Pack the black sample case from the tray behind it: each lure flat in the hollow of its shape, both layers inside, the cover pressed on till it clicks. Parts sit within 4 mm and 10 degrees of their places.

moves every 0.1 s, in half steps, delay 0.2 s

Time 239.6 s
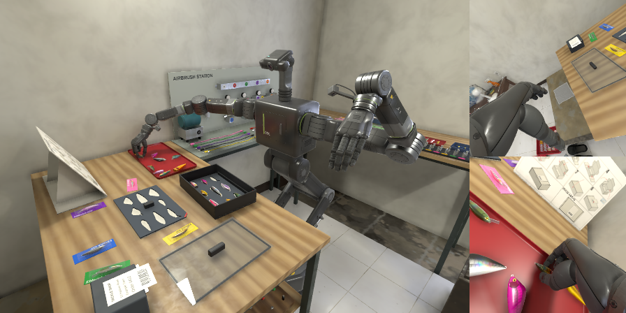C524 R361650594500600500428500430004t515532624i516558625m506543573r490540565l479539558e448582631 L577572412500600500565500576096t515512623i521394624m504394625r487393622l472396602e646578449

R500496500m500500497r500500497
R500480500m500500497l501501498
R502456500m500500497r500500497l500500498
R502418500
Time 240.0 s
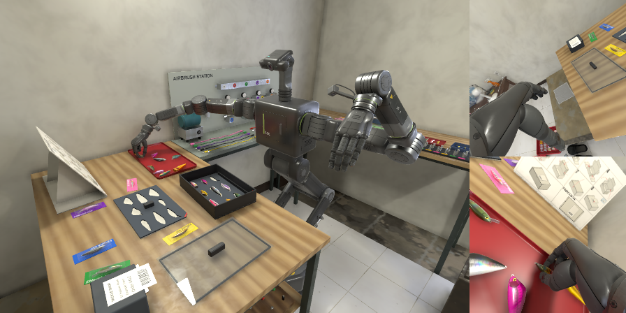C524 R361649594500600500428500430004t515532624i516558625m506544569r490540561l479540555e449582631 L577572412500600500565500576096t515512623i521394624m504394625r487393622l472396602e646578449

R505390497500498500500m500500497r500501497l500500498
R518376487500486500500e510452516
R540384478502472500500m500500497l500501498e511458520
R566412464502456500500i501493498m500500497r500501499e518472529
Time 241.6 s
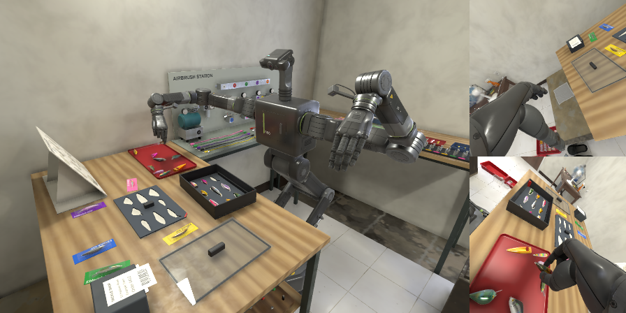C524 R412617564496600498558500418004t515533624i516559625m506545563r490543556l478542551e451571636 L577572412500600500565500576096t515512623i521394624m504394625r487393622l472396602e646577450

R580500454498424500500e481490451
R580500454498426500500
R582498454498426500500
R582498452498426500500
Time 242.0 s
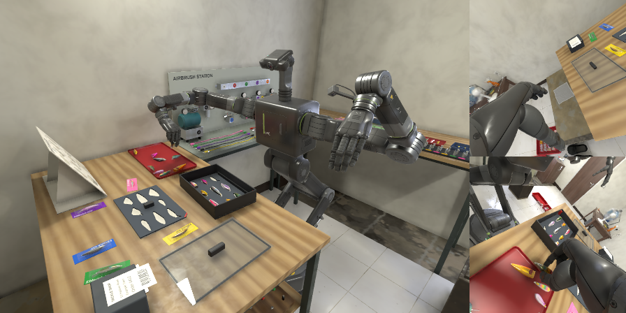C524 R426618556497600496588501452004t515533624i516559625m506545563r490543556l478542551e448569626 L577572412500600500565500576096t515512623i521394624m504394625r487393622l472396602e646578449

R582500452498426500500e486486433
R585504451498426498500
R587508451498428498500
R589520449498430498500
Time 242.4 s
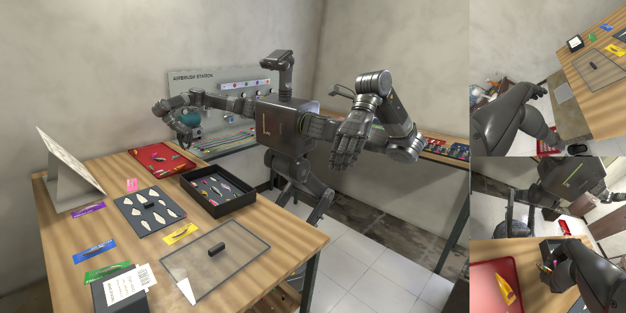C524 R445618544500600494600500509004t515533624i516559625m506545563r490543556l478542551e445567613 L577572412500600500565500576096t515512623i521394624m504394625r487393622l472396602e646577449

R589530449498432500500e496502408
R589544449498436498500e501506403
R585552451498442498500e505516404
R573552459498452498500e507522416
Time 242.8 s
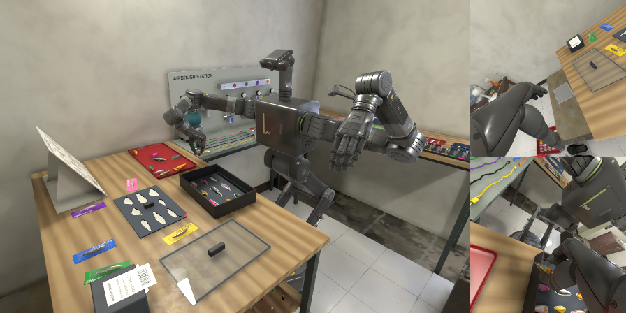C524 R463624534504600494584500554004t515533624i516559625m506545563r490543556l478542551e444567595 L577573412500600500565500576096t515512623i521394624m504394625r487393622l472396602e646578449

R555542470498466500500e508520438
R533524485498482500500e505512466
Re504502485
R502500502
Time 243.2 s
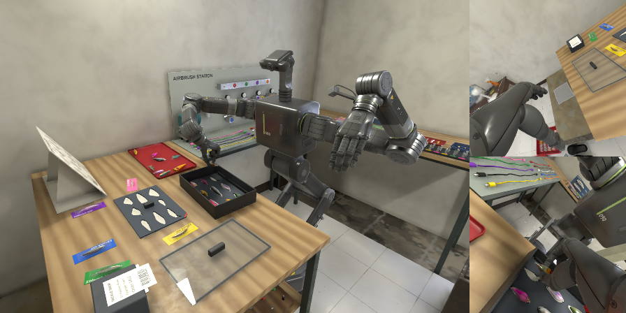C524 R475633527506600495568500573004t515533624i516559625m506545563r490543556l478542551e445571582 L577572412500600500565500576096t515512623i521394624m504394625r487393622l472396602e646578449

hold
hold
hold
hold
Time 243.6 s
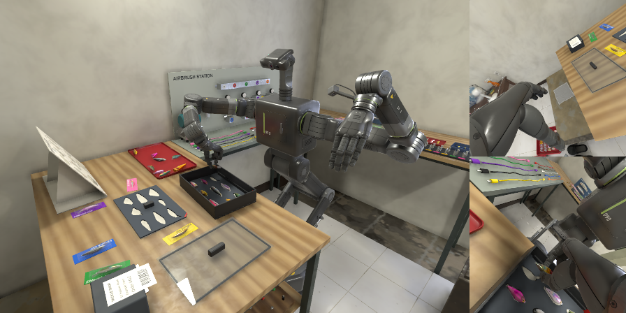C524 R475633527506600494568500574004t515533624i516559625m506545563r490543556l478542551e445571582 L577572412500600500565500576096t515512623i521394624m504394625r487393622l472396602e646577450

R497498504
hold
hold
hold
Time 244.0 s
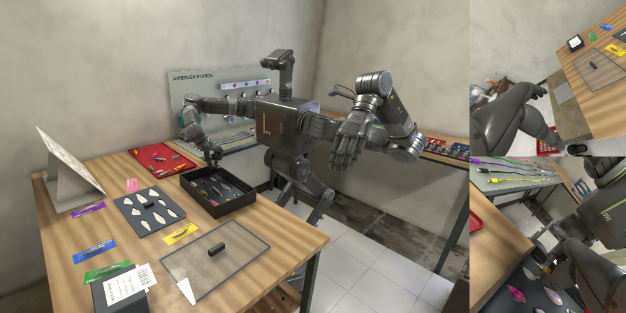C524 R475633527506600494568500573004t515533624i516559625m506545563r490543556l478542551e445571582 L577572412500600500565500576096t515512623i521394624m504394625r487393622l472396602e646577450

R500498502
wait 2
R500512500504512503500
R498528500505522507500
R498542500509528509500
R498546500509528507500
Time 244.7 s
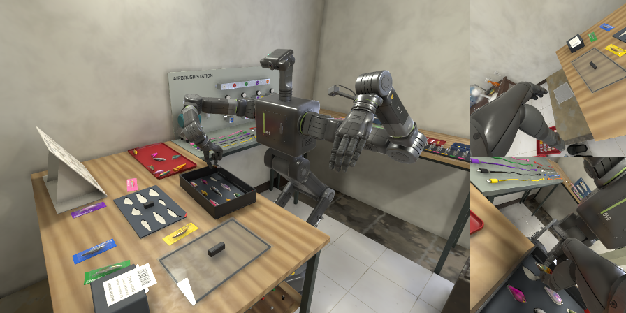C524 R475634526505600496571500570004t515533624i516559625m506545563r490543556l478542551e445572582 L577572412500600500565500576096t515512623i521394624m504394625r487393622l472396602e646577450

R500546500505520505500
R500544500e499518496
R500532502e499512494
R500522502t500506498i501494498e501506496
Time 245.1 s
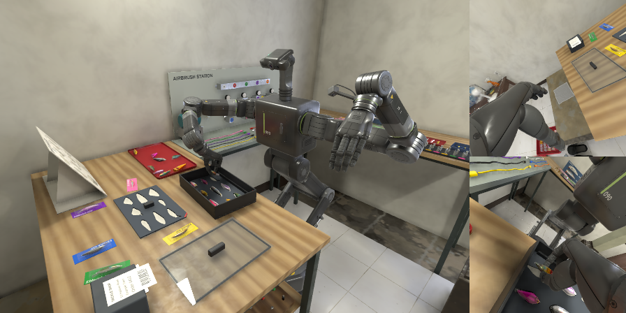C524 R474644526500600500582500558004t515533624i516559625m506545563r490543556l478542551e445576581 L577572412500600500565500576096t515512623i521394624m504394625r487393622l472396602e646577450

R500510502t500502499i500498499
R500506502t500499500i500501500
Rt500499500i500501500
R502500502t500498500i500502500
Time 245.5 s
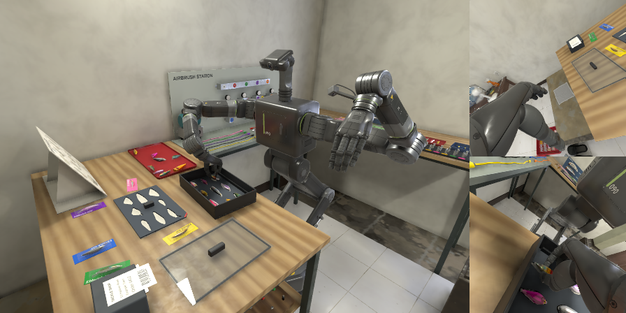C524 R474648526500600500582500558005t515532624i516559625m506545563r490543556l478542551e445577580 L577572412500600500565500576096t515512623i521394624m504394625r487393622l472396602e646577449

R503498505t500498500i499503500
Rt500498500
R496498499t500499500i499503500
R491498494t501501500i500501500
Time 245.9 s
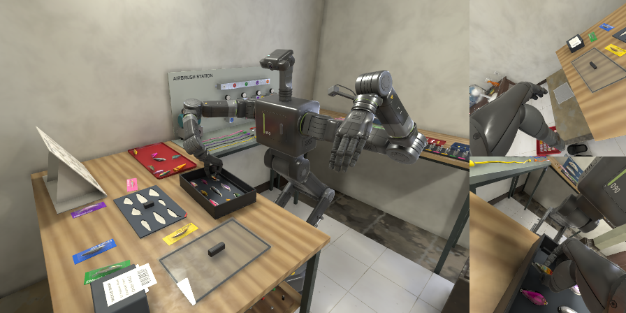C524 R474648526500600500582500558008t515530624i515562625m506545563r490543556l478542551e445578581 L577572412500600500565500576096t515512623i521394624m504394625r487393622l472396602e646577449

R490498496i500502500m500499503r500498502l500499501
R496498499t500500501i500501500m500500504r500498506l501498505
Rm500500504
Rm500501503
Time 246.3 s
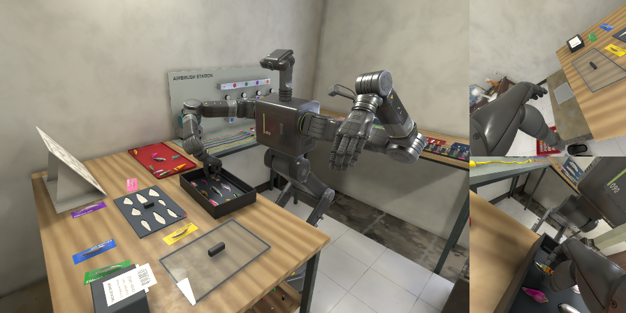C524 R473648526500600500582500558009t515530624i515564625m506544565r490541557l478541551e445578580 L577572412500600500565500576096t515512623i521394624m504394625r487393622l472396602e646577449

Rm500500502
Rt500500499m500500502
R500494502m500499501
R500474502m500499501
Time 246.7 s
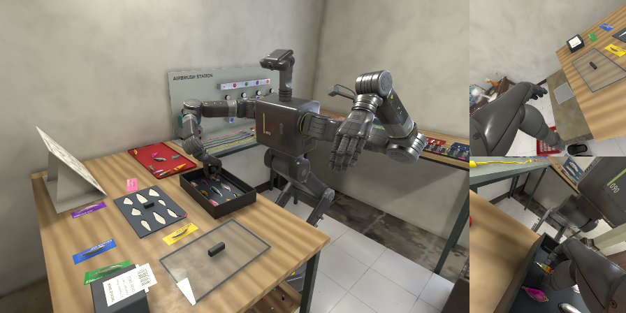C524 R473648525500600500582500558010t515530625i515565625m506544569r490541562l479540556e445578580 L577572412500600500565500576096t515512623i521394624m504394625r487393622l472396602e646577449

R504450499500498500500m500500502r500500501l500500501
R518424487500486500500r500500502l500500502e507462483
R535410471500472500500m500500502e517454456
R556420450500460500500m500500502r500500502l500500502e533454422
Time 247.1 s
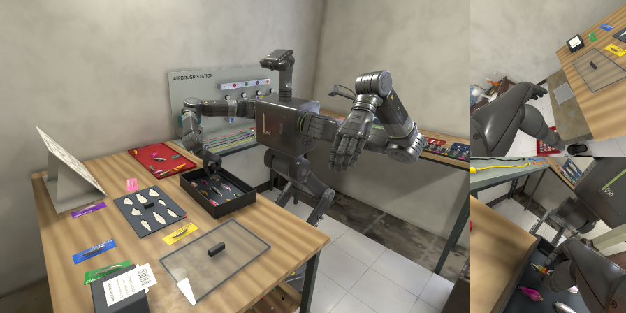C524 R475637524500600500578500563010t515529624i515565625m507544571r490541563l478539557e445574579 L577572412500600500565500576096t515512623i521394624m504394625r487393622l472396602e646578449

R573440437500454500500m500500502r500500502e546468398
R582466428500450500500m500500502l501500502e559486384
R582482428500454500500m500500502r500500501e566494387
R573494437500464500500r500500501
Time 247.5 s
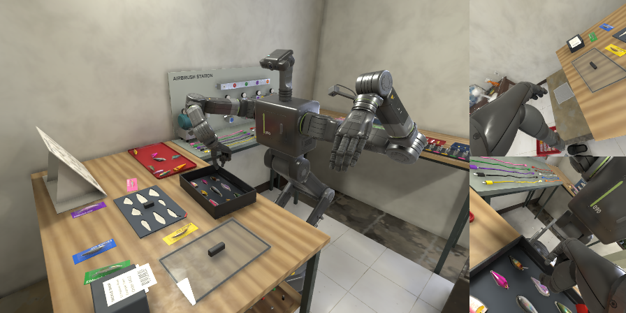C524 R487627512500600500558500581010t515529624i515565625m507544573r490541565l478539559e453567561 L577573412500600500565500576096t515512623i521394624m504394625r487393622l472396602e646577450

R556498452500478500500
R532498475498488500500
hold
R500498502
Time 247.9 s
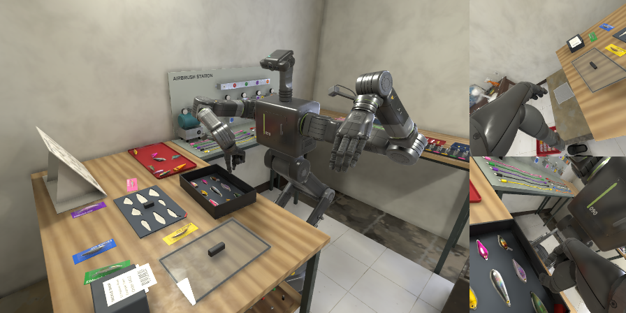C524 R499626502500600500542500591010t515529624i515565625m507544574r490541566l479539560e463568547 L577573412500600500565500576096t515512623i521394624m504394625r487393622l472396602e646578449

hold
hold
hold
hold
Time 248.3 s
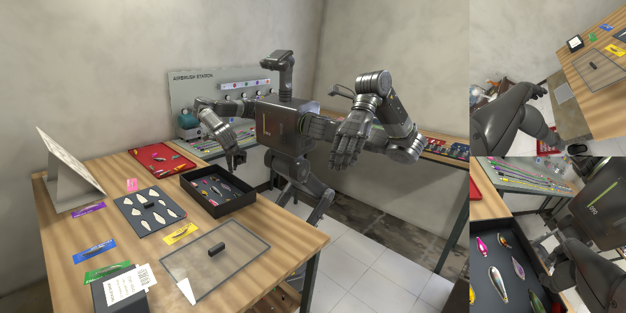C524 R499626502500600499541501591010t515529624i515565625m507544574r490541566l479539560e463568547 L577572412500600500565500576096t515512623i521394624m504394625r487393622l472396602e646578449

hold
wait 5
R501482504
R501464504
R500440502e508468499
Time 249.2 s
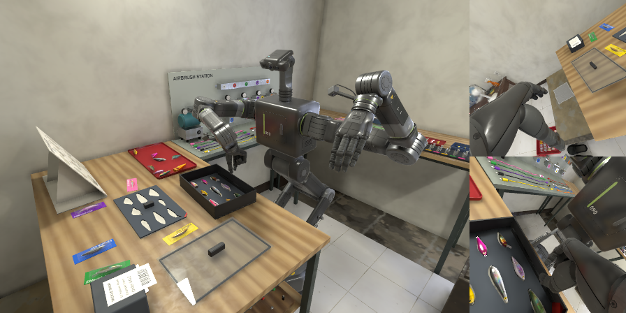C524 R499626502500600499542501591010t515529624i515565625m507544574r490541566l479539560e463567547 L577572412500600500565500576096t515512623i521394624m504394625r487393622l472396602e646578449

R498424502e512454500
R500414502e512454504
R502414502502500498500e514460504
R500426502e514466500
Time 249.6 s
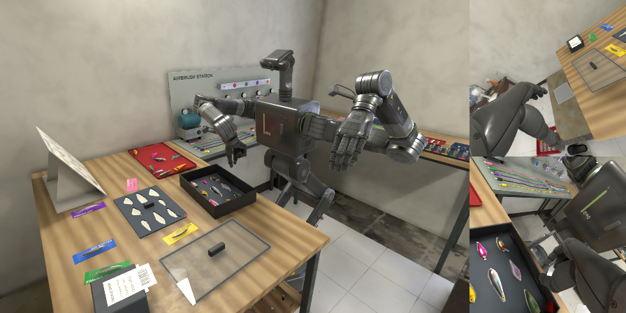C524 R499614502500600499542501591010t515529624i515565625m507544574r490541566l479539560e464560548 L577573412500600500565500576096t515512623i521394624m504394625r487393622l472396602e646578449

R500442502
R499468504
hold
hold
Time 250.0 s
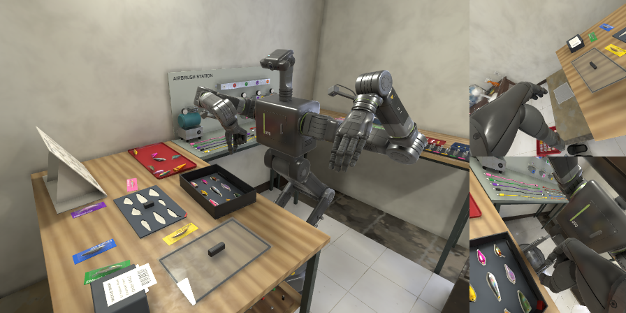C524 R499601501500600500542500591010t515529624i515565625m507544574r490541566l479539560e466554548 L577572412500600500565500576096t515512623i521394624m504394625r487393622l472396602e646577449

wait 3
R500498502
hold
hold
B500500504
B501499516
B501499534
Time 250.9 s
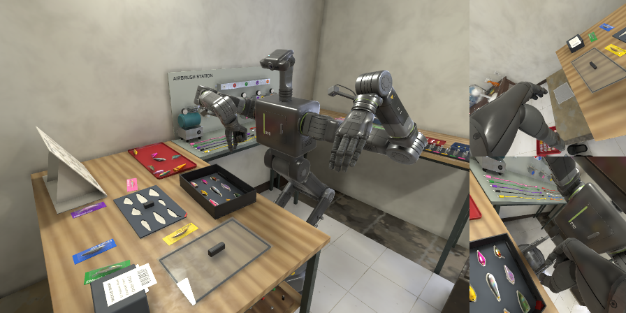C524 R499600502500600500541499591010t515529624i515565625m507544574r490541566l479539560e466554548 L577572412500600500565500576096t515512623i521394624m504394625r487393622l472396602e646577450

B502498550
B502498559
B502497565
B502498564
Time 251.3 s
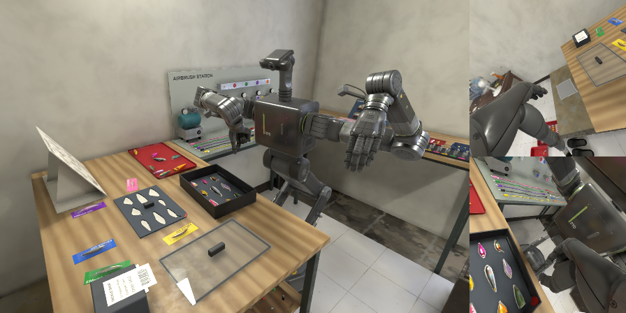C524 R507600493500600501528499596010t515529624i515565625m507544574r490541566l479539560e468554534 L597572415500600500554500584096t515512623i521394624m504394625r487393622l472396602e660577462

B503498560
B502498549
B501498535
B500499517
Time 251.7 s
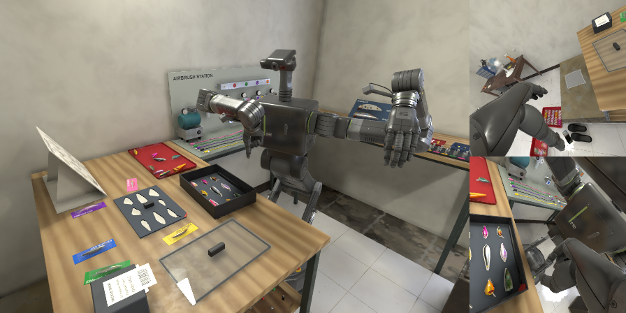C524 R518600484500600501513499599010t515529624i515565625m507544574r490541566l479539560e473554517 L619572422500600500539500592096t515512623i521394624m504394625r487393622l472396602e675577480

hold
hold
hold
hold
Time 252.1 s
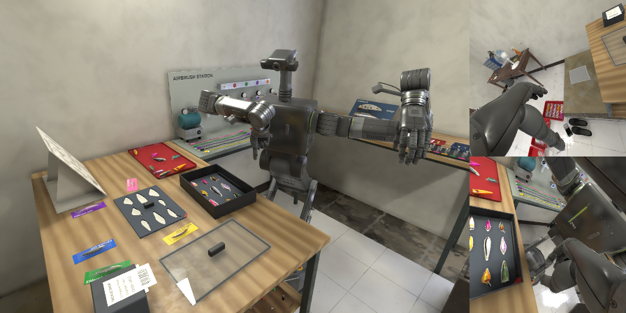C524 R521600482500600501508499600010t515529624i515565625m507544574r490541566l479539560e475554515 L625572425500600500535500594096t515512623i521394624m504394625r487393622l472396602e677577483

hold
hold
R498504502 L498504502
R498518502e497524491 L498518500e500518500
R498536502e494546487 L498534500e500534500
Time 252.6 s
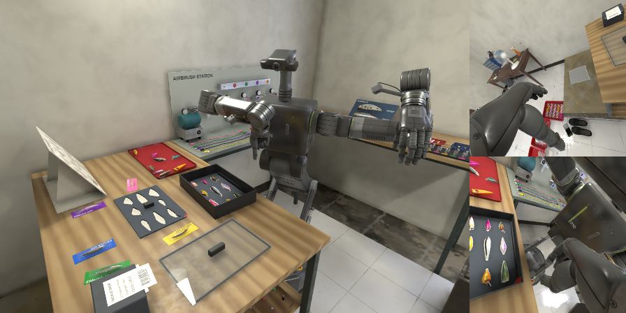C524 R521601482500600500508500600010t515529624i515565625m507544574r490541566l479539560e475555515 L625573424500600500535500594096t515512623i521394624m504394625r487393622l472396602e677577483

R498552500502500498500e488562484 L496550499502500498500e501544504
R496548497e490556484 L496546499e502536511
R498540500e492548487 L498540502e504530513
R499530504e492540489 L500530502e503528507
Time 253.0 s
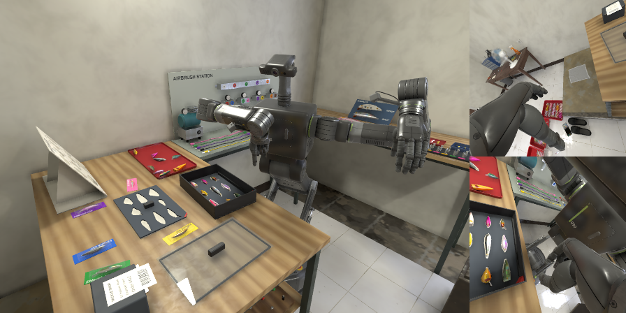C524 R521609482501600502508498600010t515529624i515565625m507544574r490541566l479539560e472565513 L625582424500600501535499594096t515512623i521394624m504394625r487393622l472396602e678584484

R499528504e492540489 L498528502e501528506
R500534502e492546487 L498532502e503530509
R498538502e490550484 L497536504e502530511
R498540502e488554484 L500538502e502534511
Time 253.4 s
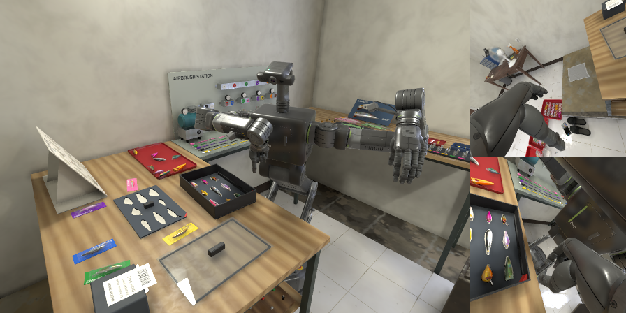C524 R521618482501600501508498600010t515529624i515565625m507544574r490541566l479539560e470574510 L624590424500600501535499594096t515512623i521394624m504394625r487393622l472396602e678590485

R499536504e488552484 L499536504e500534510
R499540504e489558482 L501538504e501532516
R501538504e489558480 L501536506e503528521
R501526504e491548482 L501524506498500502500e499528516
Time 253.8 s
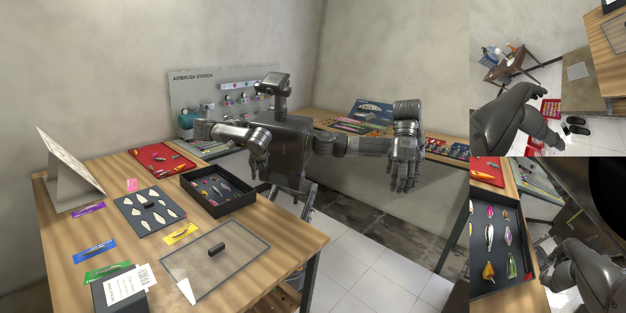C524 R521625482501600501508498600010t515529624i515565625m507544574r490541566l479539560e467585507 L624597424501600501535499594096t515512623i521394624m504394625r487393622l472396602e678597487

R501508506498500502500e496526487 L501508508e500516514
Le500502510
R501494506 L501494506
hold
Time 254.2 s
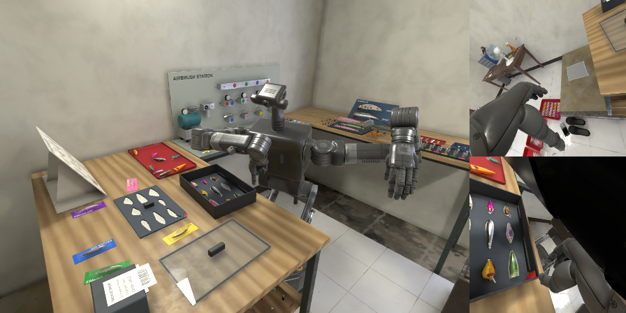C524 R521628482500600500508500600010t515529624i515565625m507544574r490541566l479539560e466591505 L625601424500600500535500594096t515512623i521394624m504394625r487393622l472396602e678600490

hold
hold
hold
hold
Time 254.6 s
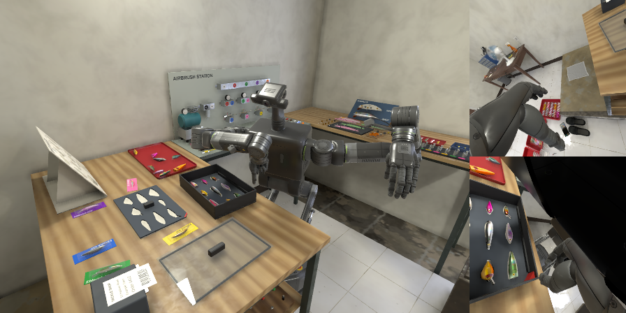C524 R521628482500600501508499600010t515529624i515565625m507544574r490541566l479539560e466591505 L625601424500600500535500594096t515512623i521394624m504394625r487393622l472396602e678599490

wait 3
Rt500495501i500506501m499500504
Rt499483503i501517502m498505523
Rt500469501i503529501m497528543
Rt500466498i506529499m501552543
